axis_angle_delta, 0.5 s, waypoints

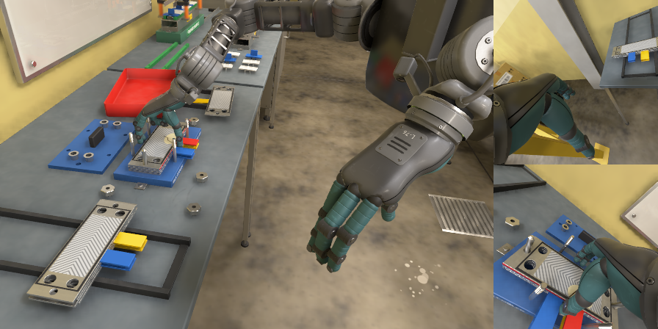R 523 -360 45, 0 -2 -100, 76 -65 1, 85, tips 15 -3 124, 24 97 125, 6 96 125, -10 40 66. L 496 235 229, 0 0 -100, -100 0 0, 96, tips 15 12 123, 21 -106 124, 4 -106 125, -12 -107 122. Base. Camera 792 433 533, -46 -69 -56, -85 53 5

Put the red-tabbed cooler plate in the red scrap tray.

right position: -0.1 -0.1 -0.3; gripper: 7.3; thumb: 0.1 0.6 0.0; index: 0.0 -0.6 0.0; middle: 0.0 -0.5 0.0; ring: 0.0 0.0 0.0
left position: 0.0 0.0 0.0
